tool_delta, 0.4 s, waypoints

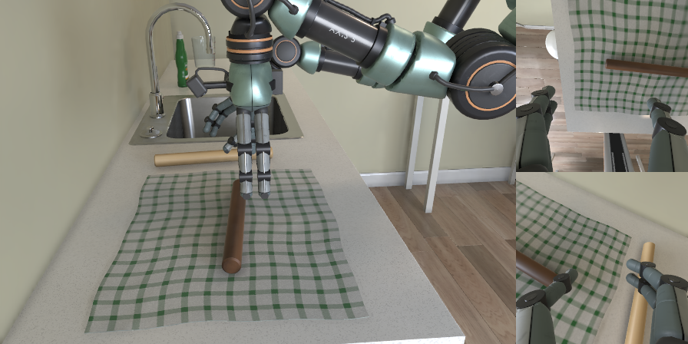R -92 346 961, -62 75 -21, -50 -18 85, 69, tips 0 -44 146, 12 43 147, -12 43 147. L -12 254 591, 0 100 0, -5 0 100, 126, tips 0 75 145, 12 -74 147, -12 -74 147. Base. Camera 453, -1 41 91, 100 2 0

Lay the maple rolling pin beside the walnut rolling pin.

R478561493479499527501t500499500i500500500m500500500 L500500500500500500500 B500500500
